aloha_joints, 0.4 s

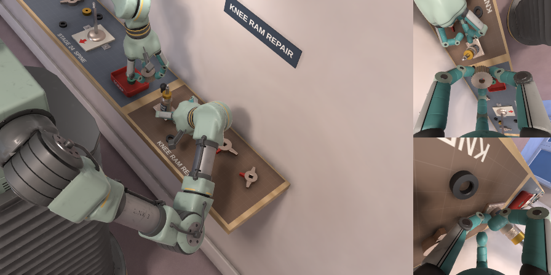R joints 33 24 -32 103 99 -98 -9, 481 -42 830, 9 68 -72, 8 72 69, 17, tips 0 11 140, 16 10 109, -16 9 109. L joints 119 16 -120 116 115 -67 118, 441 33 969, 17 -6 -98, -98 -12 -16, 31, tips 0 23 146, 21 -12 146, -21 -12 146. Torso joints 349. Base. Camera -84 -648 1814, 48 40 -79, 75 -65 12
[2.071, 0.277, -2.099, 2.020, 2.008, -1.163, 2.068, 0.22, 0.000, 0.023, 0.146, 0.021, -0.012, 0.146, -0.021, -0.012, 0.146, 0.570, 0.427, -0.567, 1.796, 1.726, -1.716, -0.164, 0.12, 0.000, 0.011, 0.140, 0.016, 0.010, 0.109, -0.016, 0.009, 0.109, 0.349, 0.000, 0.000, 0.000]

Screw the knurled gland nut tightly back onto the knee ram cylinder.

[2.089, 0.135, -2.182, 1.709, 2.403, -1.213, 2.439, 0.12, 0.000, 0.007, 0.138, -0.002, 0.002, 0.133, 0.001, 0.001, 0.134, 0.553, 0.412, -0.579, 1.764, 1.696, -1.719, -0.184, 0.23, 0.000, -0.036, 0.157, 0.017, 0.010, 0.109, -0.017, 0.009, 0.109, 0.349, 0.000, 0.000, 0.000]
